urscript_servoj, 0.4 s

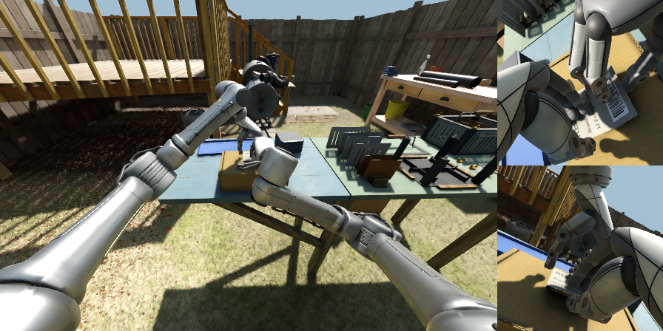R joints 51 26 -48 122 -2 -91 71, 663 -22 117, 52 18 -83, 85 -3 53, 12, tips 16 35 134, 25 63 135, 7 64 135, -11 62 131. L joints 76 20 -35 74 72 -97 -21, 724 5 107, 0 23 -97, -20 95 23, 33, tips 14 -26 134, 25 -74 135, 6 -76 135, -11 -76 131. Torso joints 543. Base. Head 0 36. Camera 143 0 458, 81 0 -58, 0 -100 0
servoj([0.8816, 0.4535, -0.8363, 2.1212, -0.0343, -1.5847, 1.2341]) # right
rq_move(226) # right
set_thumb([0.016, 0.035, 0.134]) # right
set_index([0.025, 0.063, 0.135]) # right
set_middle([0.007, 0.064, 0.135]) # right
set_ring([-0.011, 0.062, 0.131]) # right
servoj([1.3313, 0.3549, -0.6102, 1.2911, 1.2499, -1.6896, -0.3719]) # left
rq_move(174) # left
set_thumb([0.014, -0.026, 0.134]) # left
set_index([0.025, -0.074, 0.135]) # left
set_middle([0.006, -0.076, 0.135]) # left
set_ring([-0.011, -0.076, 0.131]) # left
set_torso([0.543])
set_base([0.000, 0.000, 0.0000])
set_head([-0.0012, 0.6203])

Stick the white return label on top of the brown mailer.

servoj([0.8770, 0.4530, -0.8362, 2.1542, -0.0391, -1.6128, 1.2318]) # right
rq_move(205) # right
set_thumb([0.015, 0.029, 0.134]) # right
set_index([0.025, 0.065, 0.135]) # right
set_middle([0.007, 0.066, 0.136]) # right
set_ring([-0.011, 0.066, 0.131]) # right
servoj([1.3237, 0.3555, -0.6216, 1.2928, 1.2404, -1.6905, -0.3745]) # left
rq_move(163) # left
set_index([0.025, -0.083, 0.137]) # left
set_middle([0.006, -0.076, 0.136]) # left
set_base([0.000, 0.000, 0.0001])
set_head([-0.0024, 0.6206])
